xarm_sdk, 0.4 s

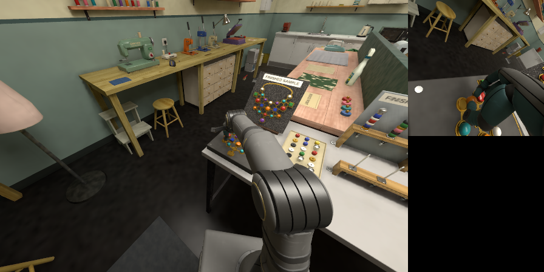R 553 135 56, 0 0 -100, 100 7 0, 5, tips 15 26 91, 15 50 92, 6 38 54. Base. Head 8 42. Camera 39 171 527, 73 10 -68, 14 -99 0
arm.set_servo_cartesian([552.8, 134.9, 56.1, 180.0, 0.0, 94.2])
arm.set_gripper_position(53)
arm.move_thumb(15.4, 26.4, 90.8)
arm.move_index(15.3, 50.0, 91.9)
arm.move_middle(5.7, 38.0, 53.8)
base.move(0.0, 0.0, 0.0)
head.move(8.0, 41.9)

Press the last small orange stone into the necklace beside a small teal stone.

arm.set_servo_cartesian([553.1, 135.9, 41.0, 179.9, 0.0, 94.2])
arm.set_gripper_position(0)
arm.move_thumb(15.3, 37.3, 85.7)
arm.move_index(17.4, 40.0, 86.8)
arm.move_middle(5.7, 37.3, 53.5)
base.move(0.0, 0.2, 0.0)
